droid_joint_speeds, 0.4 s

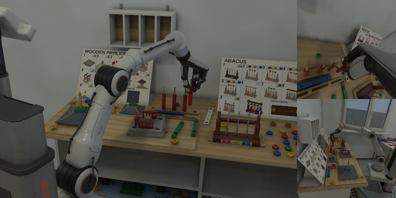R joints 7 26 60 -29 68 -1, 790 -101 159, 0 0 -100, 93 -37 0, 10, tips 21 51 176, 34 84 178, 9 81 177, -14 58 82, -30 58 75. Torso joints 185. Base. Camera -636 -694 751, 79 46 -39, 51 -86 1

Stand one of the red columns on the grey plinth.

[-0.19, -0.67, 0.80, -0.20, -0.06, 0.45, 1.00, 0.001, 0.002, -0.001, 0.000, -0.003, -0.001, 0.000, -0.003, -0.002, 0.001, 0.004, -0.002, -0.003, 0.005, -0.006, 0.000, 0.000, 0.000, 0.000]
